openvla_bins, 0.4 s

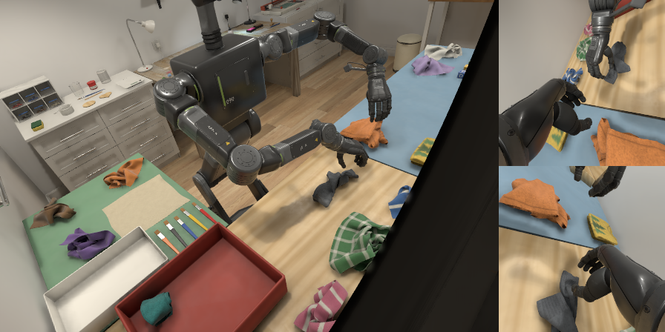R 385 -12 1094, 24 73 64, 94 -33 3, 38, tips 15 21 124, 21 73 126, 4 74 125, -13 74 122, -27 76 109. L 479 -196 1121, 16 80 58, 13 -60 79, 36, tips 15 -22 125, 21 -72 125, 4 -72 126, -13 -73 122, -28 -74 109. Base. Camera 1619, -17 -75 -64

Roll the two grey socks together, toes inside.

97 116 133 121 92 97 101 128 128 128 128 128 128 128 128 128 128 128 128 128 128 128 128 128 128 128 128 128 96 128 128 128 128 128 128 128 128 128 128 128 128 128 128 128 128 128 128
